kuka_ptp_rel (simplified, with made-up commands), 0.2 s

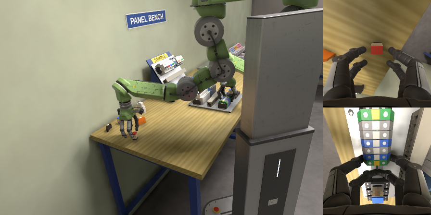R joints -22 -28 63 70 132 132 108, 403 -63 43, 0 1 -100, 70 71 0, 49, tips 19 -33 145, 18 32 146, -18 5 139, -18 -5 139. L joints 72 -19 67 53 45 -127 -53, 204 581 48, 0 0 -100, -90 44 0, 50, tips 19 33 147, 18 -33 147, -18 -33 147, -18 33 147. Torso joints 812. Base. Camera -763 546 614, 90 -13 -42, -19 -98 -10

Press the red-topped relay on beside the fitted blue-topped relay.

R: PTP_REL {A1 -0.11, A2 -0.03, A3 0.19, A4 0.06, A5 -0.23, A6 0.33, A7 -0.11}
R: GRIP(49.0)
R: SET_thumb({thumb_x 0.0, thumb_y -15.4, thumb_z 3.1})
R: SET_index({index_x 0.0, index_y 19.7, index_z 4.4})
R: SET_middle({middle_x 0.0, middle_y 11.4, middle_z 5.5})
R: SET_ring({ring_x 0.0, ring_y -11.4, ring_z 5.5})
L: PTP_REL {A1 -0.14, A2 0.46, A3 -1.31, A4 -0.25, A5 -1.06, A6 1.30, A7 -0.89}
L: GRIP(27.6)
L: SET_thumb({thumb_x 0.0, thumb_y -7.3, thumb_z 0.1})
L: SET_index({index_x 0.0, index_y 6.7, index_z 0.1})
L: SET_middle({middle_x 0.0, middle_y 5.9, middle_z 0.1})
L: SET_ring({ring_x 0.0, ring_y -5.9, ring_z 0.1})
